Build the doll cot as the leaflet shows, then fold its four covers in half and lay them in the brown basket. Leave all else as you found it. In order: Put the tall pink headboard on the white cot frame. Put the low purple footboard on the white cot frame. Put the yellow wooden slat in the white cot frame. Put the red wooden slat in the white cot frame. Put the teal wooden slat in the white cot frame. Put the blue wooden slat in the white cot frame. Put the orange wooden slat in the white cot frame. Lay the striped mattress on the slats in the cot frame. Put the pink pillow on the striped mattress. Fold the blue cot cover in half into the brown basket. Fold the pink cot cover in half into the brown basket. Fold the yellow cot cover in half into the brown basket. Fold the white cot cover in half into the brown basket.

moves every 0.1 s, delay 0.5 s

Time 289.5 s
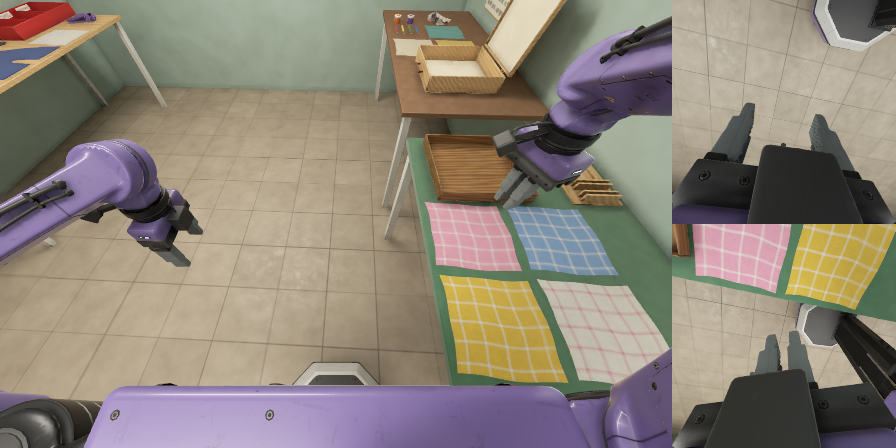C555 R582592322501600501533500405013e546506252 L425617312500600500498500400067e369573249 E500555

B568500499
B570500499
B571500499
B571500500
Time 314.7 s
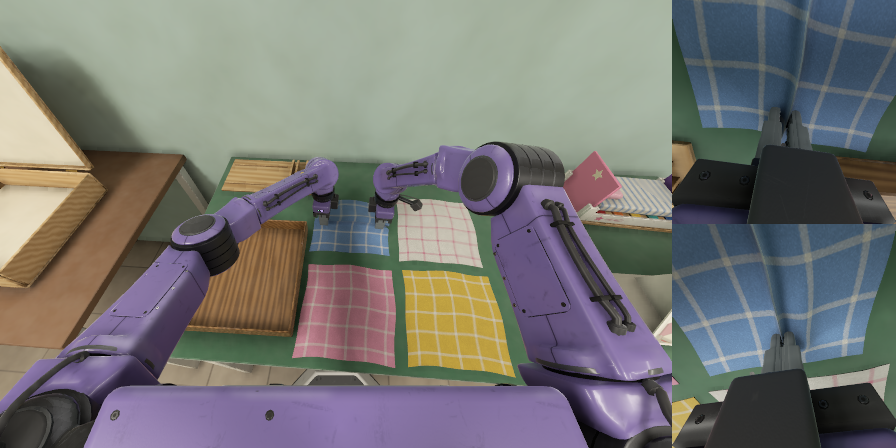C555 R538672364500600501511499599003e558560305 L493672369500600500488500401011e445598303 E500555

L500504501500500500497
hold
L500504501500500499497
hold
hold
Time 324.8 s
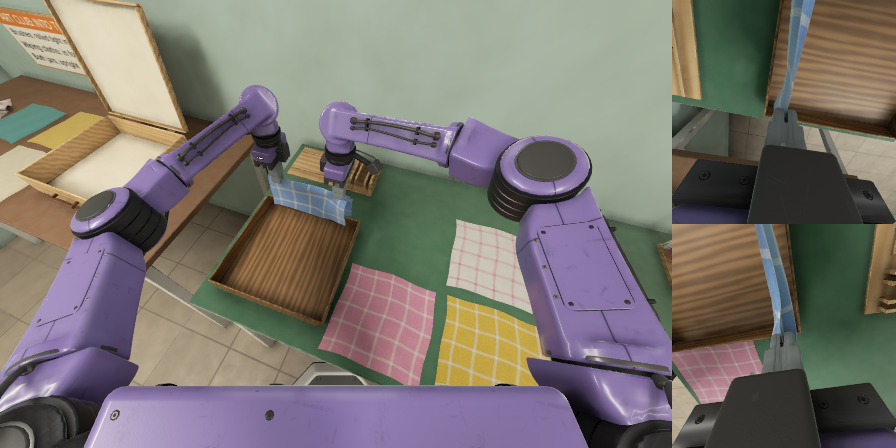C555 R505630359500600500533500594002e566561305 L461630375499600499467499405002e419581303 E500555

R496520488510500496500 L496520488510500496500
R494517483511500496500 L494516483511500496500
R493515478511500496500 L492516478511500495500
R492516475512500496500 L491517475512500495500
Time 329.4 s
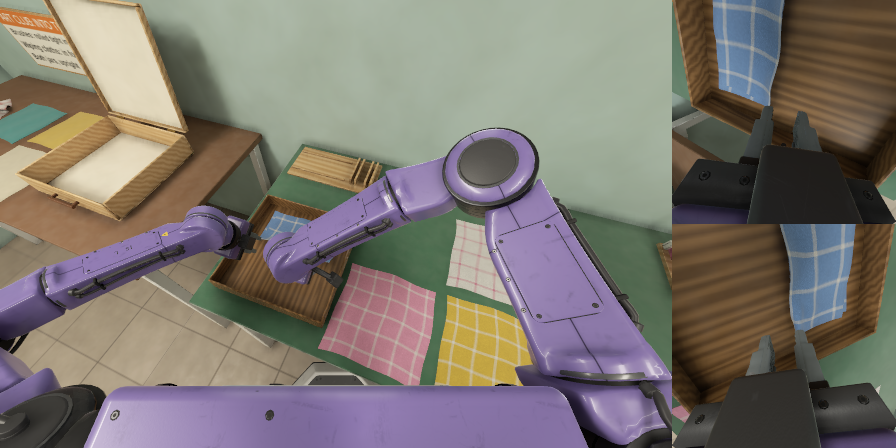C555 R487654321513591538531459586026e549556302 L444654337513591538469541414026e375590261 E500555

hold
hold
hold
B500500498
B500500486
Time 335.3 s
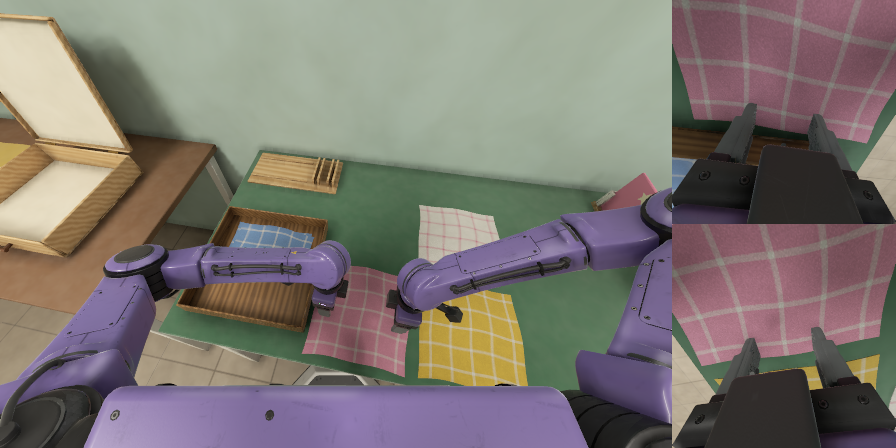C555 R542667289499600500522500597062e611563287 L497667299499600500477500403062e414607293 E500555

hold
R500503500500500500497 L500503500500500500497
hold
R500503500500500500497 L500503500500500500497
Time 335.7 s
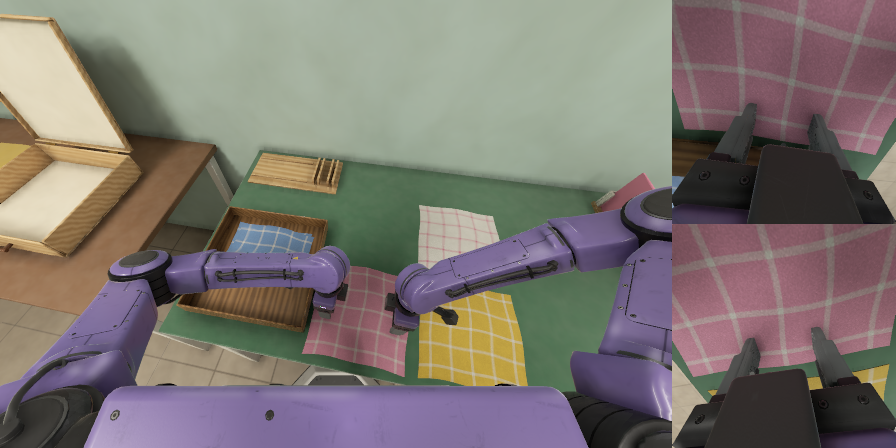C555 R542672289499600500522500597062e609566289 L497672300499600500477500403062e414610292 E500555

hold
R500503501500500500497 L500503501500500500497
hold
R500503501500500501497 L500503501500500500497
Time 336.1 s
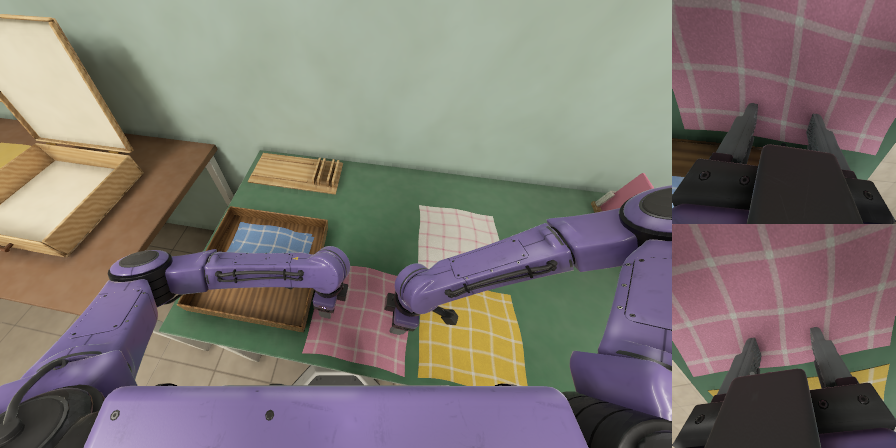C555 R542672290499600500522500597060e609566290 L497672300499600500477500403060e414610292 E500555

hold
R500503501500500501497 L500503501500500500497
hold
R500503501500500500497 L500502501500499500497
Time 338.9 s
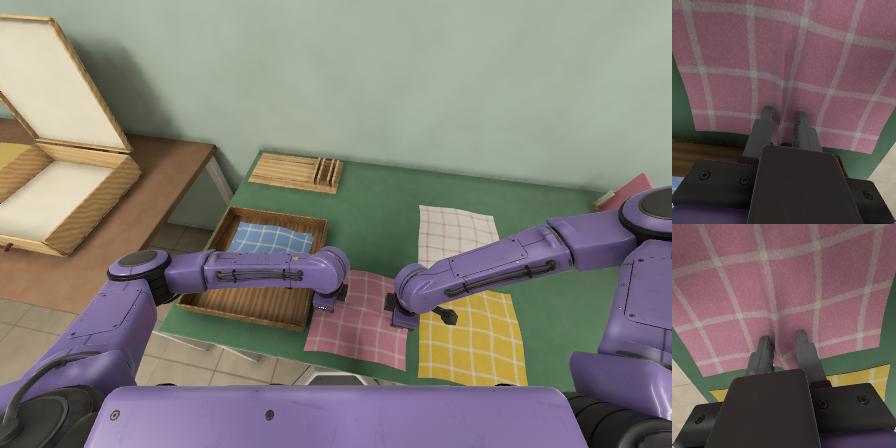C555 R542672290500600500523500597029e609566290 L497672300500600500477500403027e414610292 E500555

hold
R501503501500500501497 L500503501500500500497
hold
R501503501500500500497 L500503501500500500497
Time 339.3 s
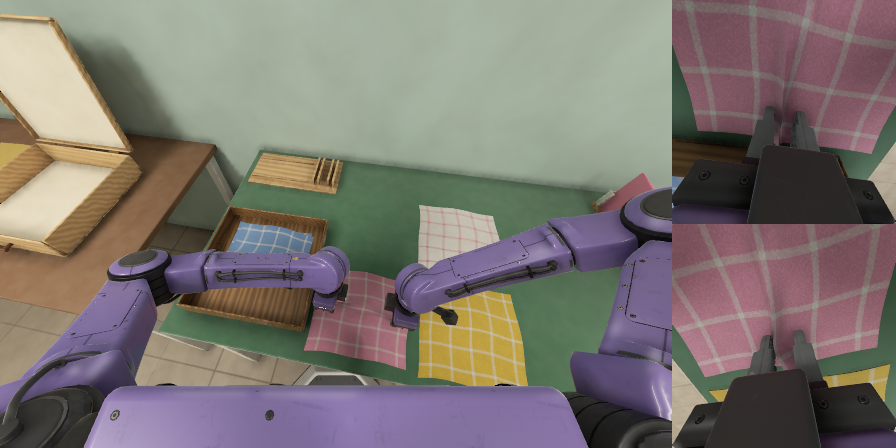C555 R542672290499600500523500597025e610566289 L497672300500600500477500403023e414610292 E500555

hold
R501503501500500500497 L500503501500500500497
hold
R501503501500500500497 L499503501500500500497
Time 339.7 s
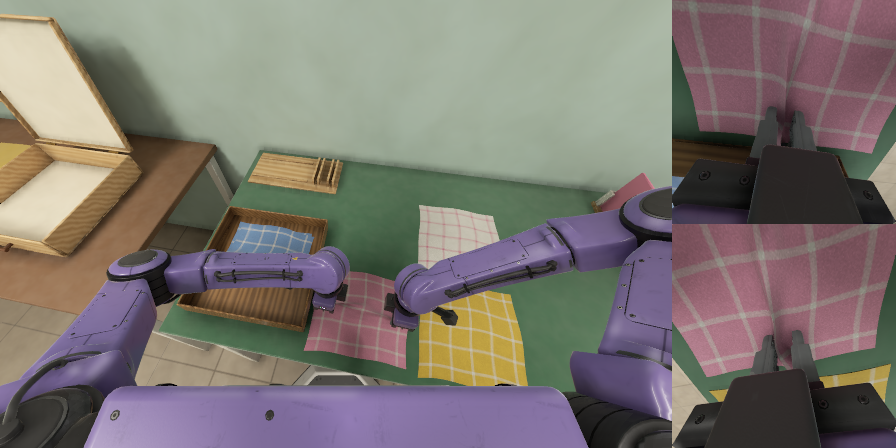C555 R542672290499600500523500597020e609566290 L497672300500600500477500403018e414610292 E500555

hold
R501503501500500500497 L500503501499500500497
hold
L500503501500499501497
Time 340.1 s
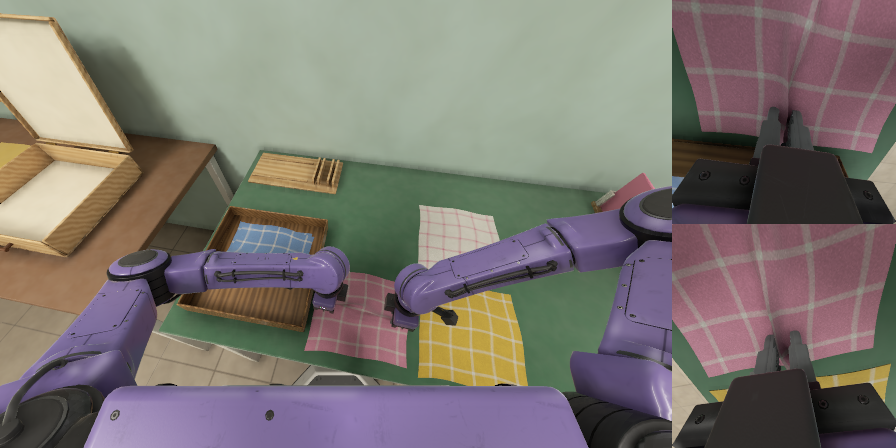C555 R542672290499600500523500597016e609566290 L497672300500600500477500403014e414610292 E500555

Le500504497
L499503500500500500500
hold
hold
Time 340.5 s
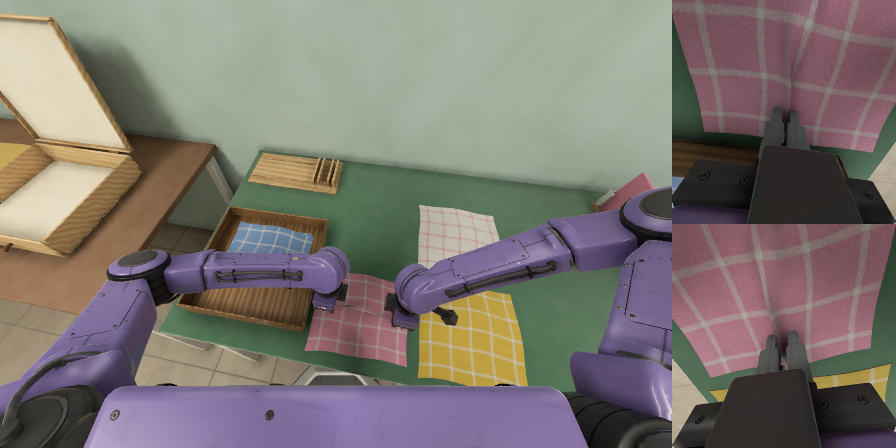C555 R542672290499600500523500597012e609566290 L497672300500600500477500403007e414610292 E500555

hold
R501503501500500500497 L500498501
L499495500
R500503500500500500497 L500494501
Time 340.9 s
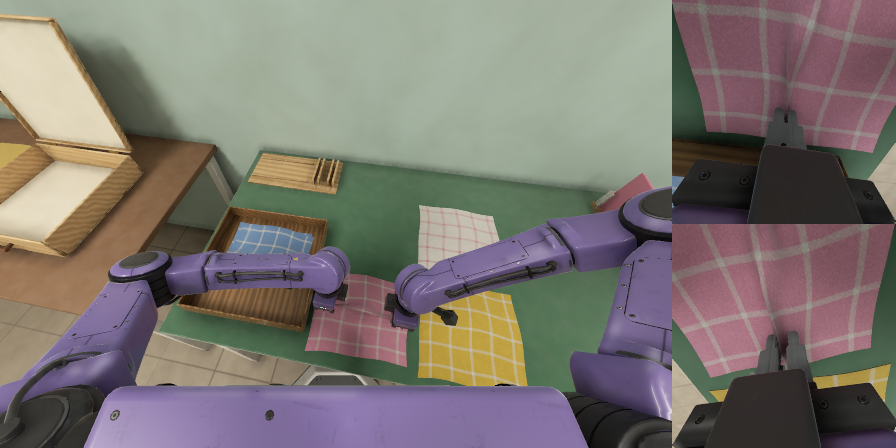C555 R542672289499600500523500597012e609567290 L497672300500600500477500403002e414611292 E500555

L500496500
R501504500
hold
R501504500499500500497
hold
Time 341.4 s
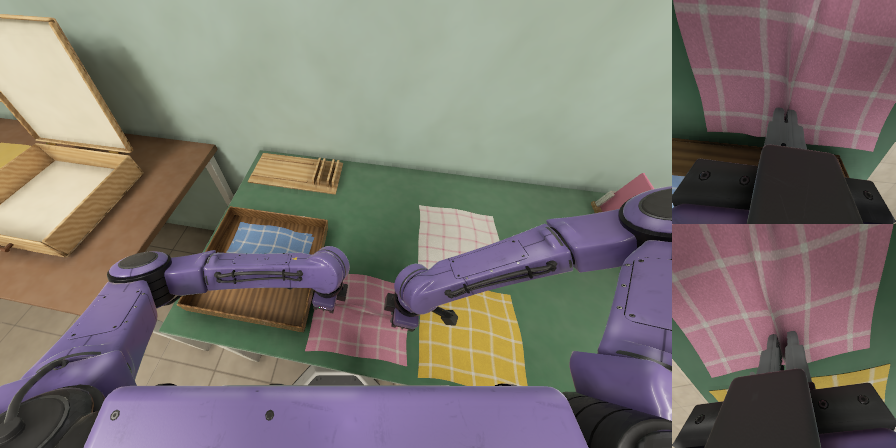C555 R542672289499600500523500597009e609566289 L497671300500600500477500403002e414610292 E500555

hold
hold
L499500498500500500530
R501504500500500500505 L499500495
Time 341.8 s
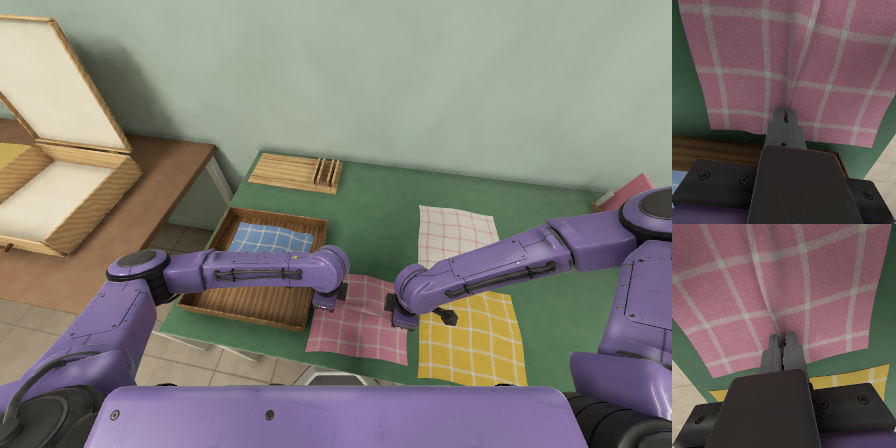C555 R542672290499600500523500597007e609566289 L497670300500600500477500403002e414610292 E500555

L498500493
R501504500 L499500493
L499500496
hold
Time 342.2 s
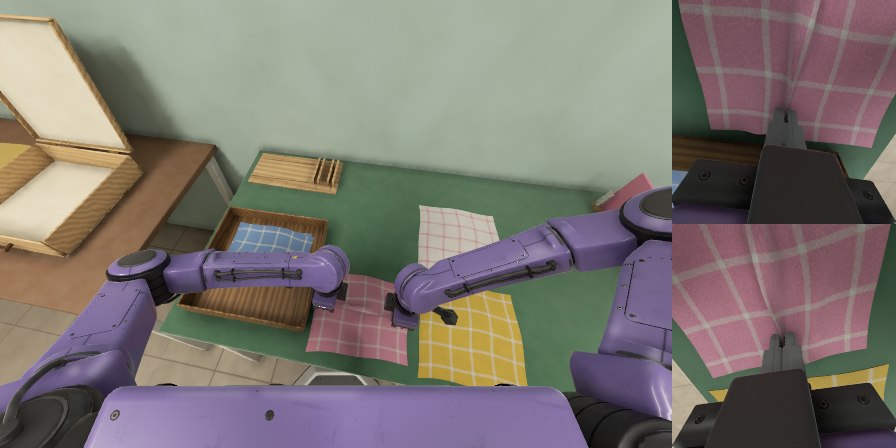C555 R542672290499600500523500597005e609566289 L497670300500600500477500403002e414610292 E500555

hold
hold
R501504500499500500505 L500503500
L500506499
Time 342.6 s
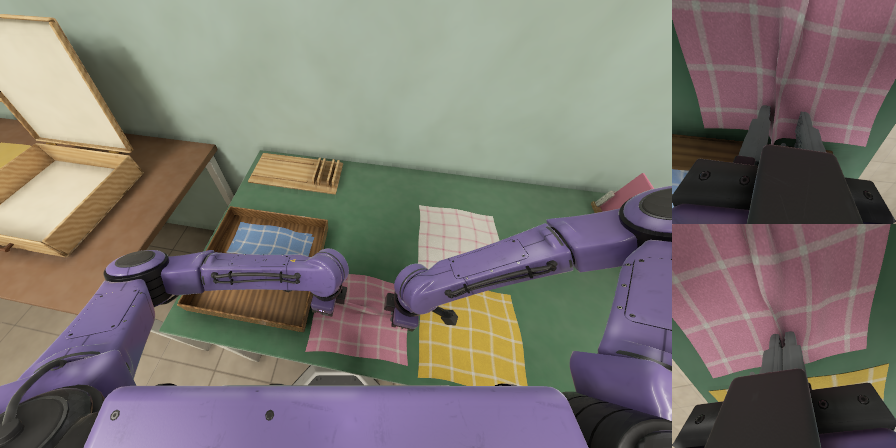C555 R542672290499600501523500597005e609566289 L497670297500600500477500403032e413610292 E500555

L500507499
L500506500
hold
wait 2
L500503500500500501497
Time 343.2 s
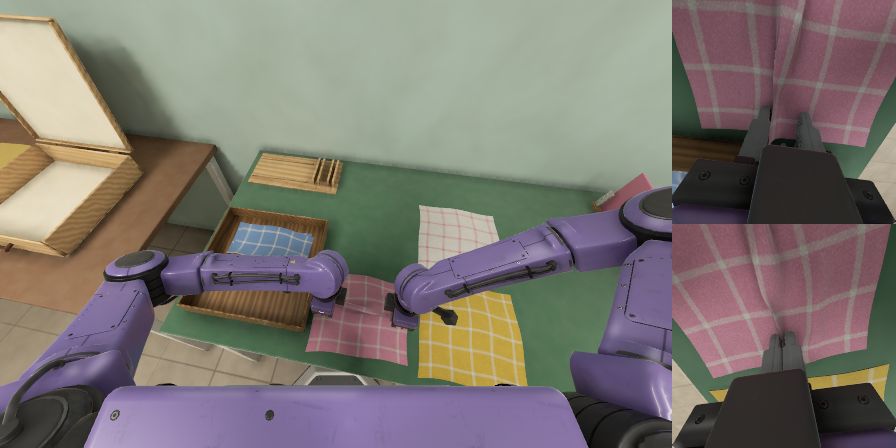C555 R542672290499600500523500597005e609566289 L496671297500600500477500403032e413610292 E500555

Le501504498
L500503500500500500497
hold
L500503501500500500497
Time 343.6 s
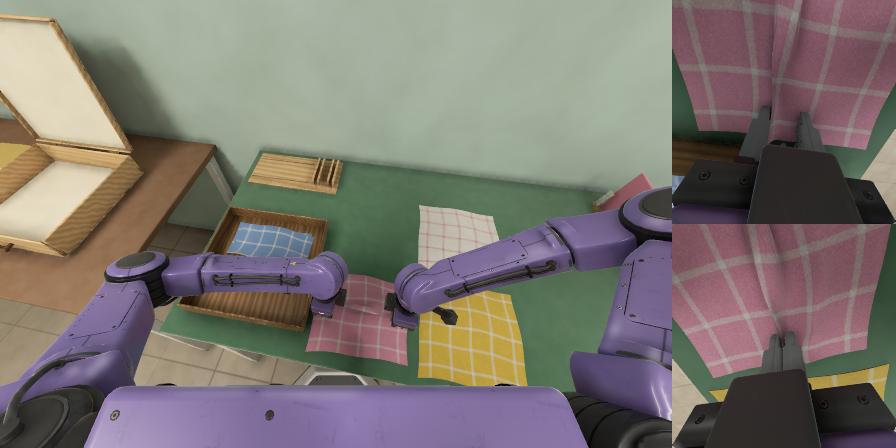C555 R542672290499600500523500597005e609566290 L496672297500600500477500403032e413610292 E500555

hold
L501503501499499500497
hold
L500503501500500500497
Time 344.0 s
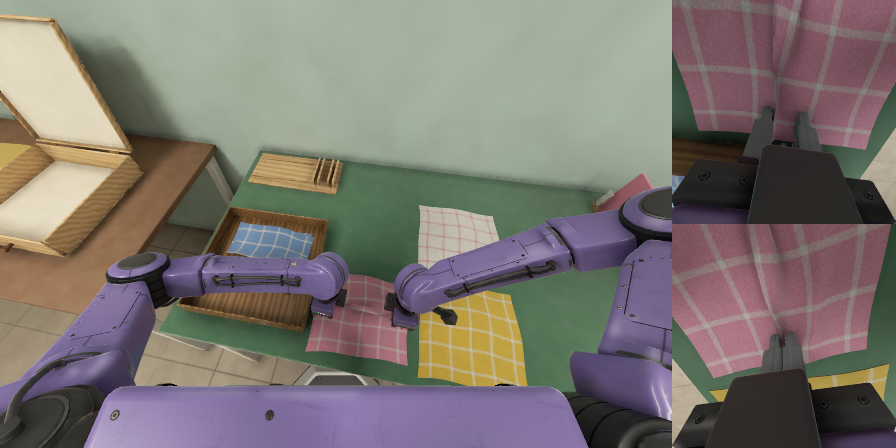C555 R542672290499600500523500597005e609566290 L496672297499600500477500403027e413611291 E500555

L500503501500500500500
L500503500500500500497
hold
L500503500500500500497
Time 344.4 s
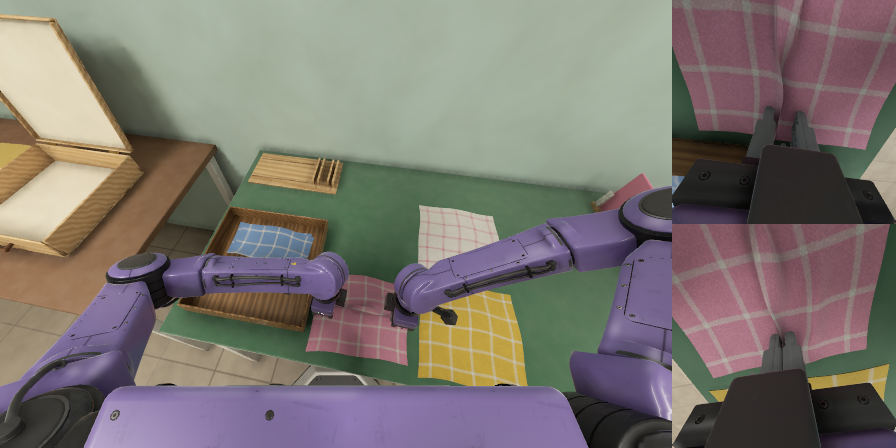C555 R542672290499600500523500597005e609566290 L496672297499600500477500403023e413611291 E500555

hold
R502503500500500500505 L500503499499500500497
hold
L500503499499500500497
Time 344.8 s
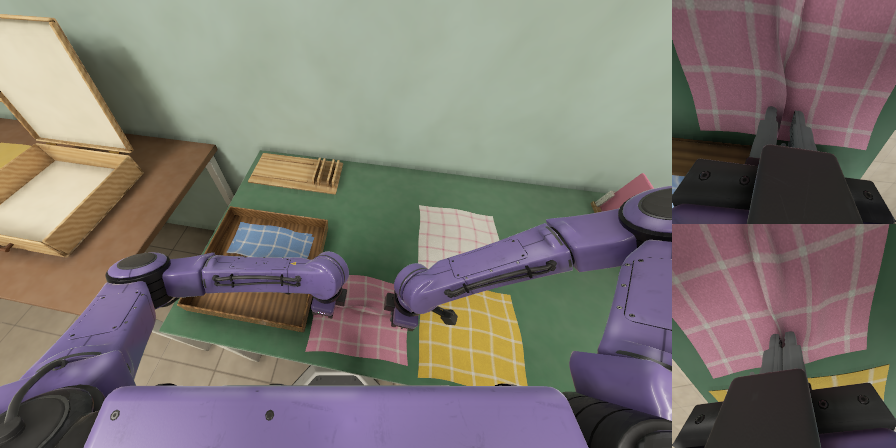C555 R542672290499600500523500597005e609566290 L497672297500600500477500403019e413611291 E500555

hold
L500503499500500500497
hold
L500503499499500500497
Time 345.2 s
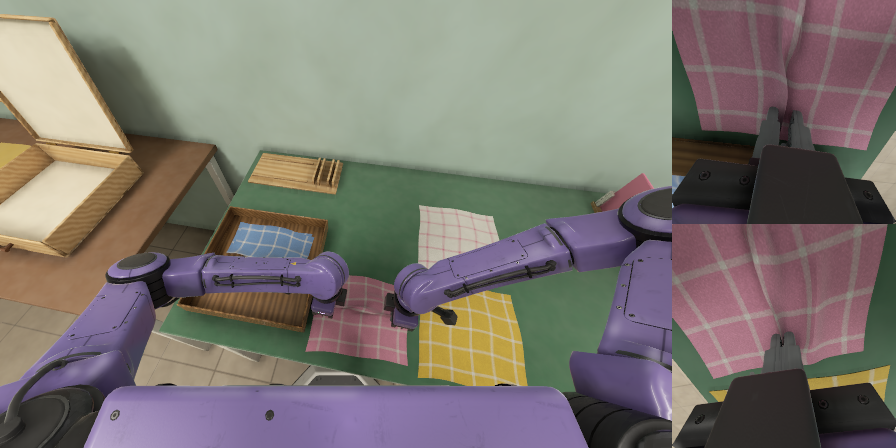C555 R542672290499600500523500597002e609567290 L497672297500600500477500403015e413611291 E500555

hold
L499503498499500501497
hold
hold
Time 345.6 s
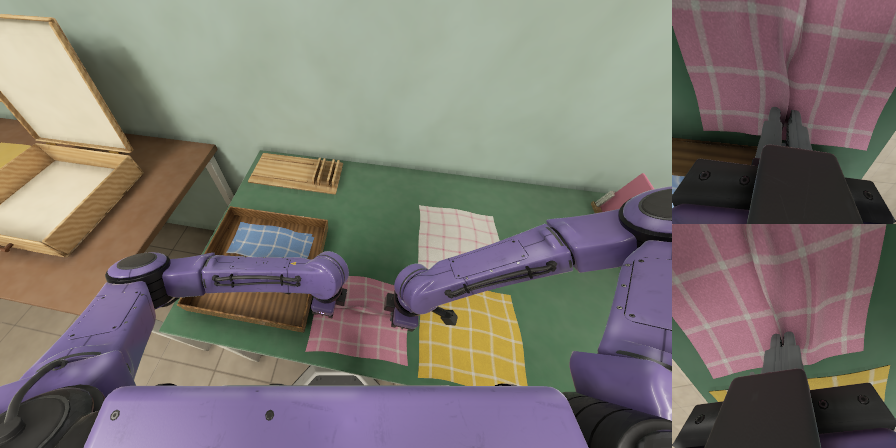C555 R542672289499600500523500597002e610567289 L497672297500600501477501403011e413611291 E500555

hold
L500503499499500500538
L500503500
hold
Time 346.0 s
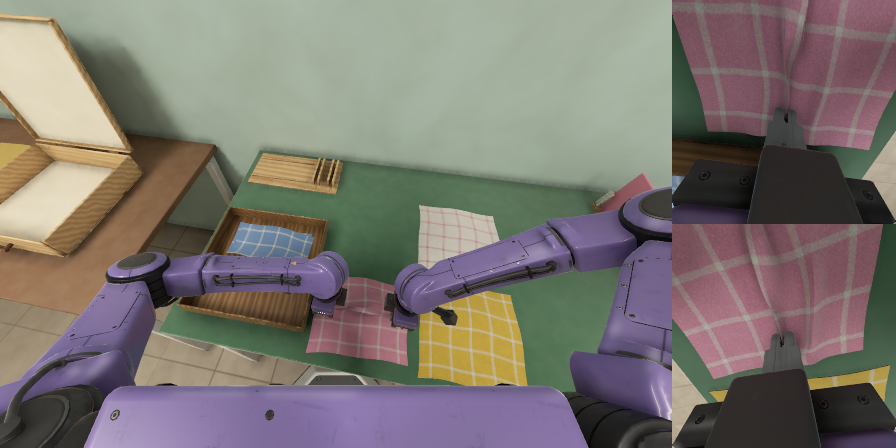C555 R542672289499600500523500597002e609567289 L497672297500600500477500403003e413611291 E500555

hold
hold
hold
L500503502501500500500
hold
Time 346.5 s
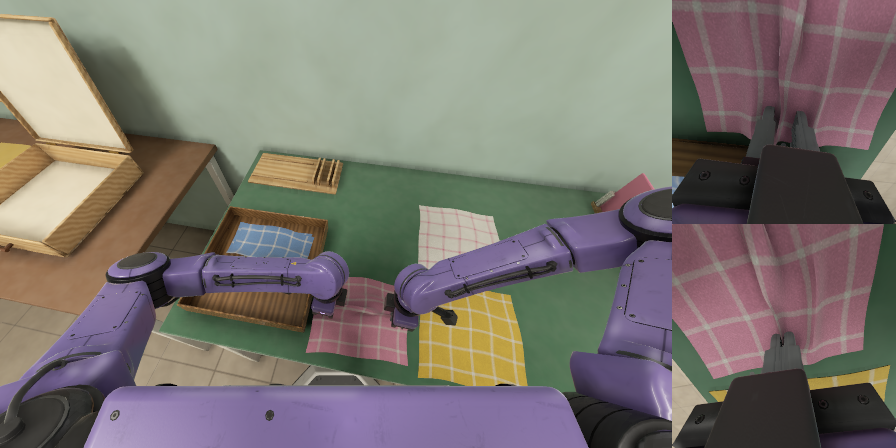C555 R542672290499600500523500597002e610567289 L497672297500600500477500403038e414611291 E500555

hold
hold
L500503502501500500497
hold
L500503502501500500497
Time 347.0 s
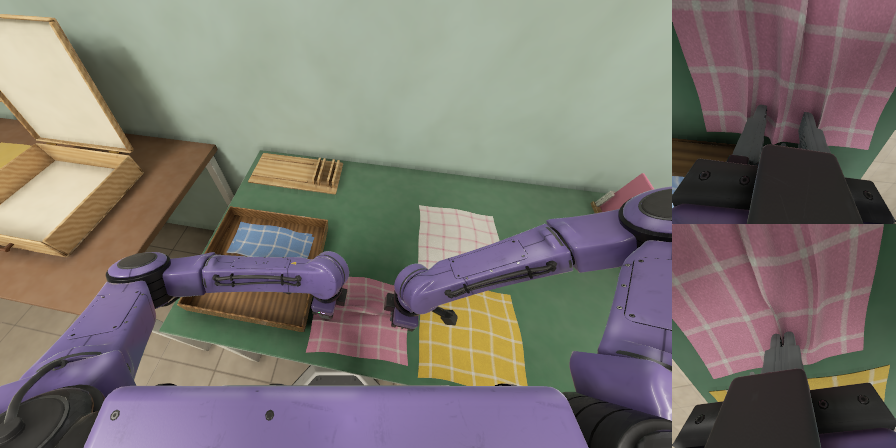C555 R542672290499600500523500597002e610567290 L497672297500600500477500403040e414611291 E500555

hold
L500503502500500500497
hold
L500503502501500500497
hold
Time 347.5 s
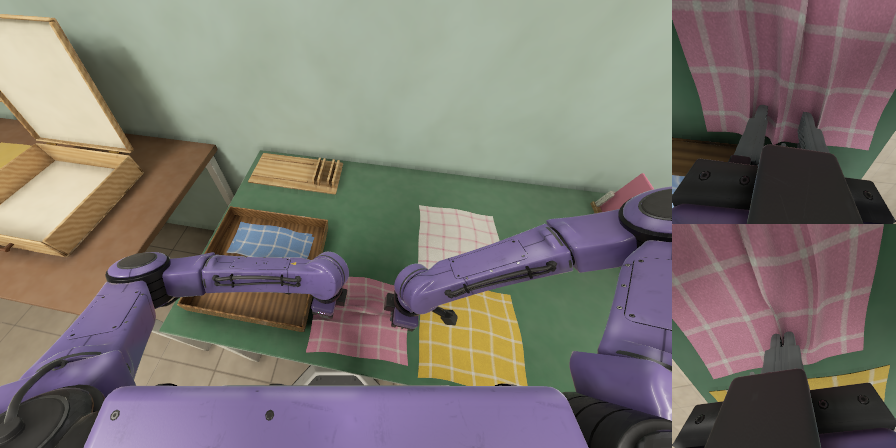C555 R542672290499600500523500597002e610567290 L497672297500600501477501403038e414611291 E500555

L500503502501500500497
hold
L500503502500500500497
hold
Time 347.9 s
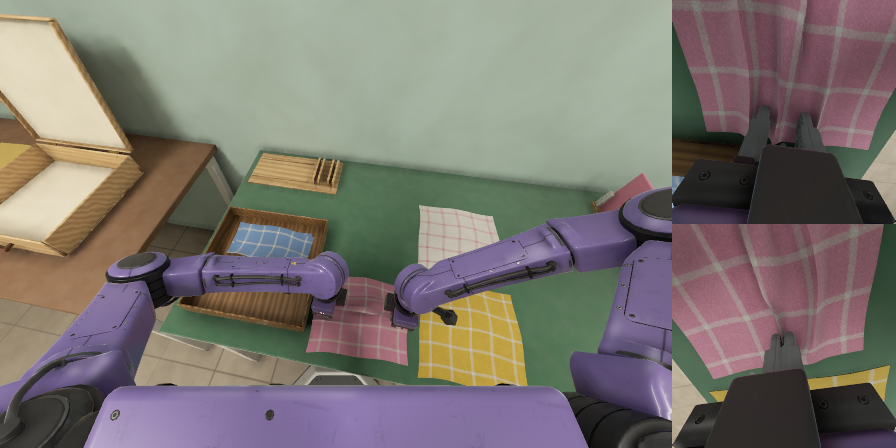C555 R542672290499600500523500597002e610567290 L497672297500600500477500403031e414611291 E500555

L500503502500500500497
hold
L500503502501499500497
hold
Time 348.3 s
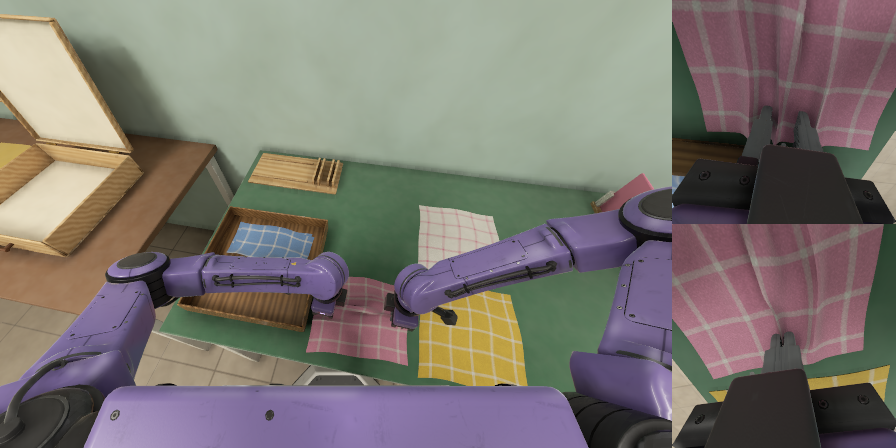C555 R542672290499600500523500597002e610567290 L497672297500600501477501403026e414610291 E500555

L500503502501500500497
hold
L500503502500500500497
hold
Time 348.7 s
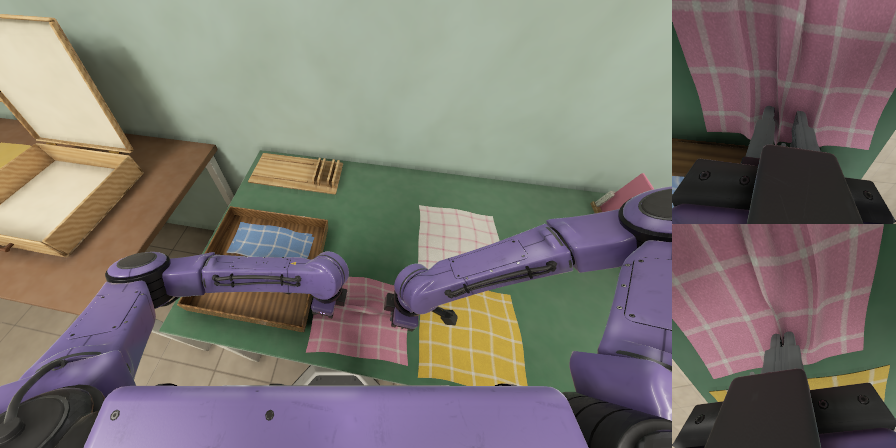C555 R542672290499600500523500597002e610567290 L497672297500600500477500403021e413610291 E500555

L500503502500500500497
hold
L500503501501500500497
hold
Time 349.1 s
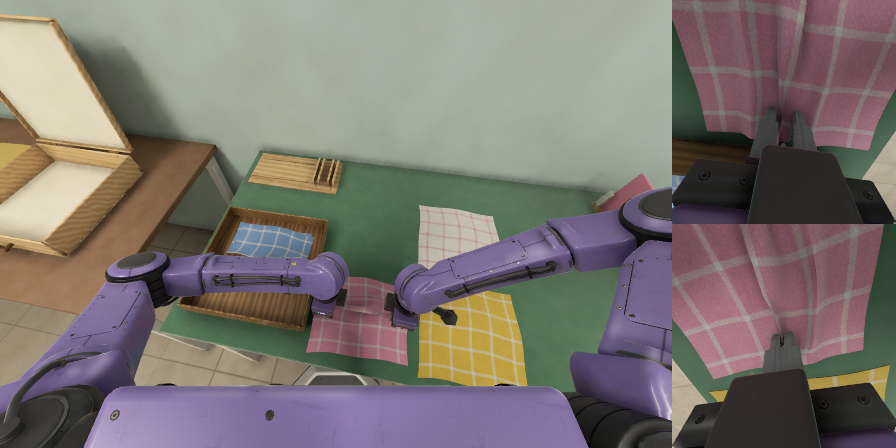C555 R542672290499600500523500597002e610567290 L497672297500600501477501403019e413610292 E500555

L500503501500500500497
hold
L500503501500500500497
hold
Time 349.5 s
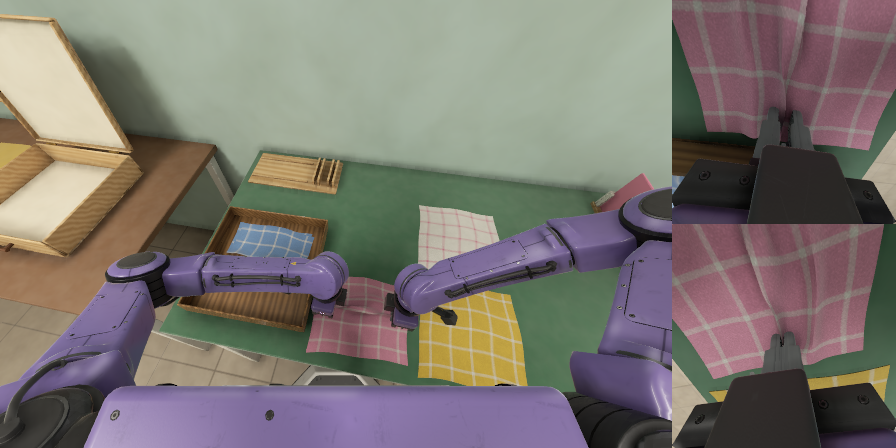C555 R542672290499600500523500597002e610567290 L497672297500600501477501403014e413610291 E500555

hold
R502499500 L500498500500500501497e500502499
R502493500 L500493500
R501486500500498500500 L501486501499498500500
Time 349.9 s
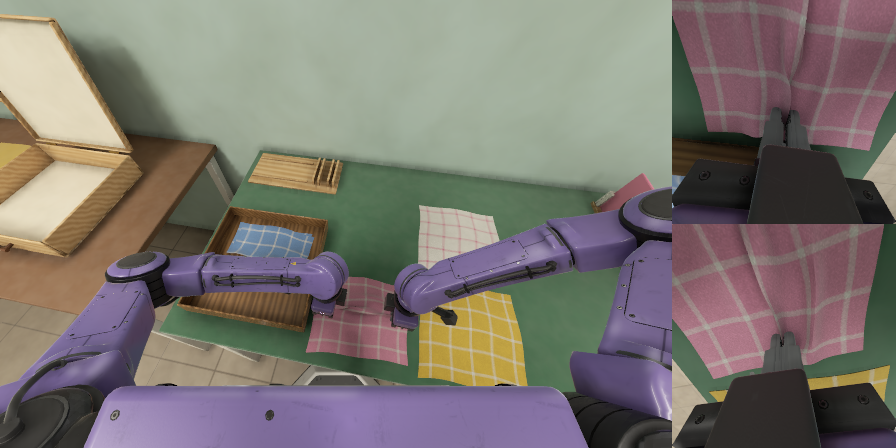C555 R542672290499600500523500597002e610567289 L497672297500600501477501403003e413610291 E500555

R500480501500496499500e506488494 L501479503499496500505
R501474504500495499500 L502473505499495500500
R502468509500496500500 L502468508499496500500
R503463515500497500500 L503463512499497500500e504479512
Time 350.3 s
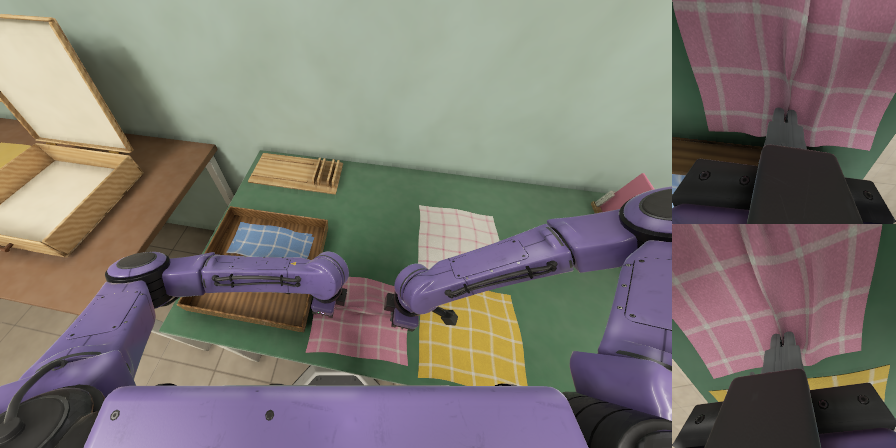C555 R542672290499600500523500597002e610567289 L497672297500600501477501403002e413610291 E500555

R504460519500497500500 L504459515500497501500e506477513
R504457523500497499500 L504456518500497501500e506475513
R504455526500497500500 L504455521500497500500e506472513
R503454526499497500500 L502455521500497500500e503471511
